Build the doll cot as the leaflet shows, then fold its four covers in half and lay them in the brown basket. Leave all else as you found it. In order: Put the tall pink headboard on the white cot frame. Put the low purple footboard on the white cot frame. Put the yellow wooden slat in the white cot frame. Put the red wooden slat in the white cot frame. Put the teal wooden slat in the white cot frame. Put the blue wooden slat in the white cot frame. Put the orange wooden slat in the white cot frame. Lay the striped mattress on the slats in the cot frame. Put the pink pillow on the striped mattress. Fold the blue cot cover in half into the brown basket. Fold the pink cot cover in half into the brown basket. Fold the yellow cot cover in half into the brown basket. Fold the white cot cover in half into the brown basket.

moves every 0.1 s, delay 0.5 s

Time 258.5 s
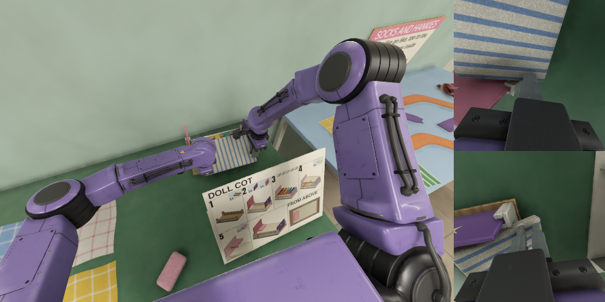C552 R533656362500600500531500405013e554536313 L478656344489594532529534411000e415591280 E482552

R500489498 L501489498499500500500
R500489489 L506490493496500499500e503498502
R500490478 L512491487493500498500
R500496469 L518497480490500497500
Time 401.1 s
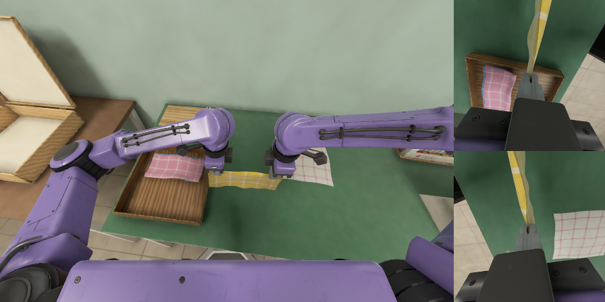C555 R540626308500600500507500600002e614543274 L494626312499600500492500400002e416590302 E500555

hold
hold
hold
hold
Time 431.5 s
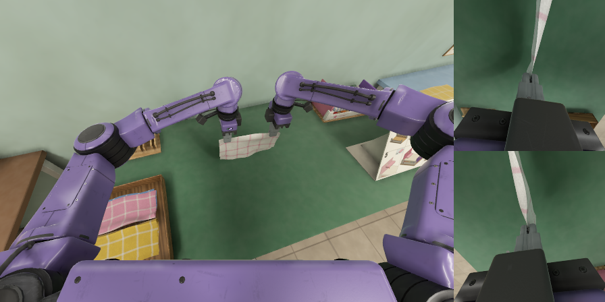C555 R548630356499600501483499599002e600556293 L502629349499600501516501401002e431581306 E500555

R462501446499508500500 L461501461499509501500
R464501451499508501500e482486503 L464501464499508501500
R468501458499507501500 L468501468499507501500
R475500467499505501500 L476501475499505500500
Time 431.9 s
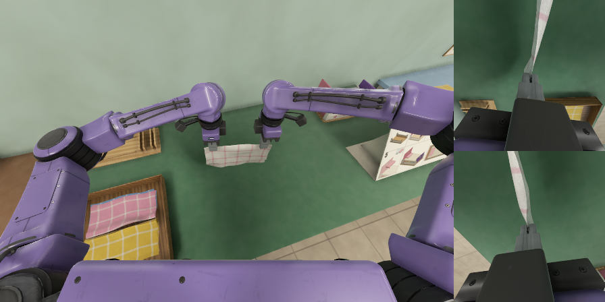C555 R534625336500600501495499600002e601549290 L488625334500600501505501400002e414579302 E500555

R483501476499504500500 L483501483499504500500
R490500487 L491501490
R496500494500501500500
hold
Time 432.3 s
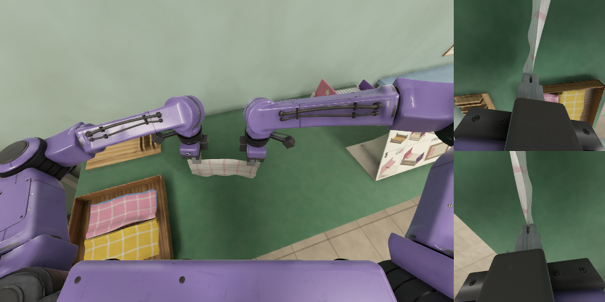C555 R521625319500600501505499600002e596542290 L475625321499600501495501400002e399580294 E500555

L500500500
hold
hold
B499500503
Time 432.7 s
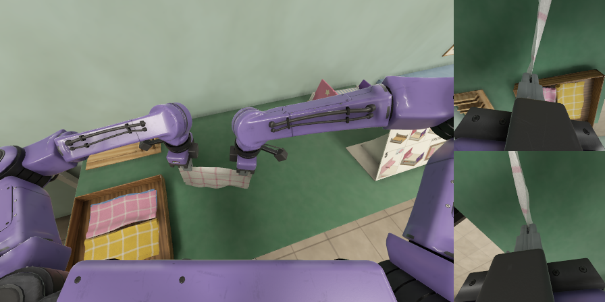C555 R515625311500600500509500600002e591539291 L470625315499600500490500400002e392579288 E500555

B497500513
B494500529
R498500499 B492500544
B489499556
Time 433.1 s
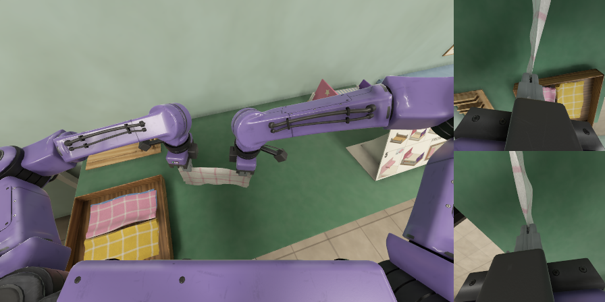C555 R515625311500600501509499600002e591539291 L469625315499600500490500400002e391579288 E500555

L497500499 B487499565
B486499571
B485499573
R500500500 B485499573
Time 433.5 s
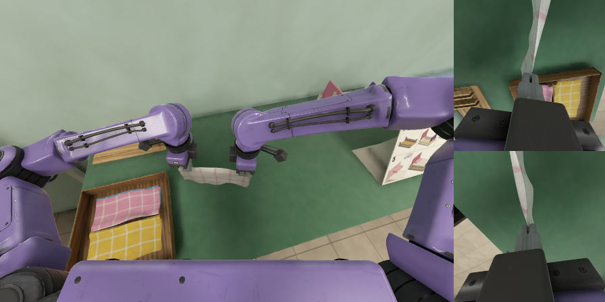C555 R515625311499600500509500600002e590539290 L469625315499600499490499400002e391579287 E500555

B486499569
B488499562
B489499551
B492500538
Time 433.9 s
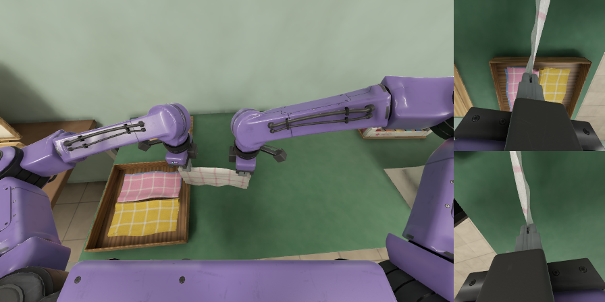C555 R515625311500600500509500600002e591539291 L469625315499600500490500400002e391579287 E500555

R502500500 L502500500 B495500523
hold
R502500501 L503500501
L502500501e501502501
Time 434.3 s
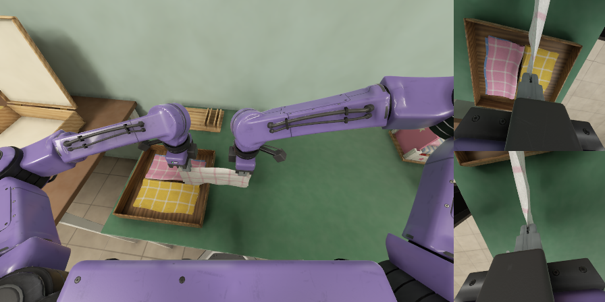C555 R515625311500600501509499600002e592539290 L469625315499600500490500400002e393579290 E500555

R501500500 Le502504501
hold
hold
hold
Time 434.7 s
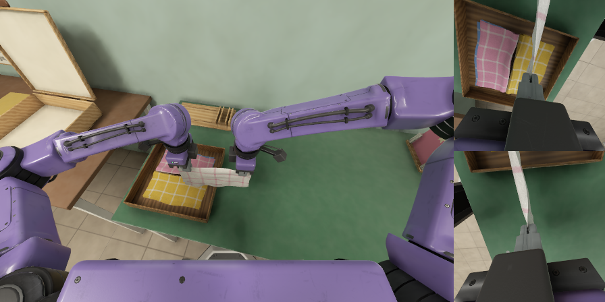C555 R515625311500600501509499600002e591539291 L469625315499600500490500400002e391579288 E500555

hold
hold
hold
hold
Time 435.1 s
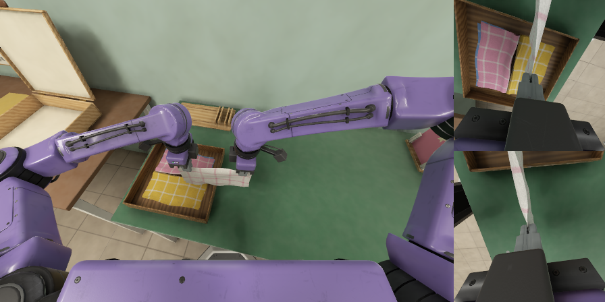C555 R515625311500600501509499600002e591539291 L469625315499600500490500401002e391580288 E500555

hold
hold
hold
hold
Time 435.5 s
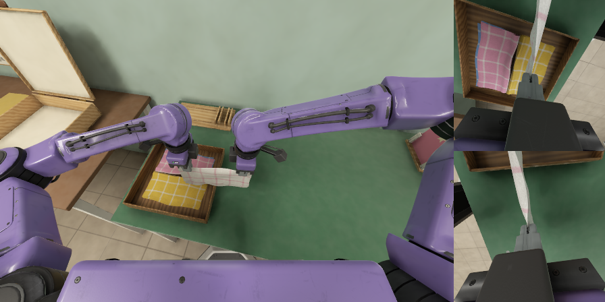C555 R515625311500600501509500600002e591539291 L469625315499600500490500400002e391580288 E500555

hold
hold
hold
hold
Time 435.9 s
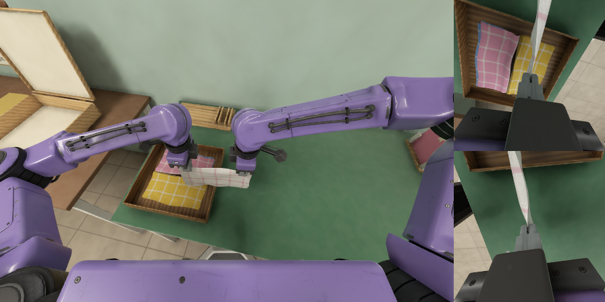C555 R515625311500600501509500600002e591539291 L469625315499600500490500400002e391580288 E500555

hold
R497500499 L497500499
R481500493500501500500 L481500495500501500500
R463500487500503500500 L463500491500503500500
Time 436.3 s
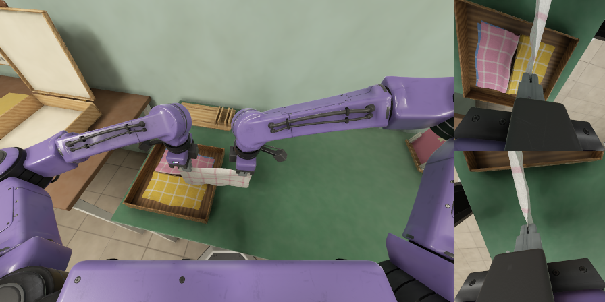C555 R515625311500600501509500600002e591539291 L469625315499600500490500400002e391580288 E500555

R448499482500503500500e452493511 L449500488500504500500e464500457
R442499479500504500500e447495510 L443500486500504500500e463499451
R442500479500504500500e446497508 L443501485500504500500e466497447
R444501479500504501500e446498505 L445501485499503501500e470493444
